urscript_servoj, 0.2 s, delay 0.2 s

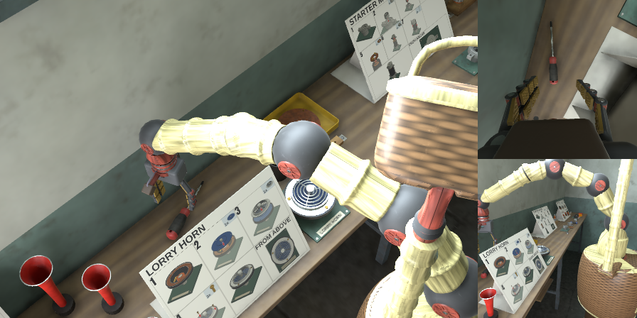R joints -40 35 27 60 0 58 83, 588 467 160, 0 0 -100, -69 -73 0, 86. Torso joints 260. Base. Camera -312 505 1552, 56 -14 -82, -34 -94 -7
servoj([-0.6968, 0.6107, 0.4674, 1.0446, -0.0027, 1.0086, 1.4561])
rq_move(89)
set_torso([0.260])
set_base([0.000, 0.000, 0.0000])

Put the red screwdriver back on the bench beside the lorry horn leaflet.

halt
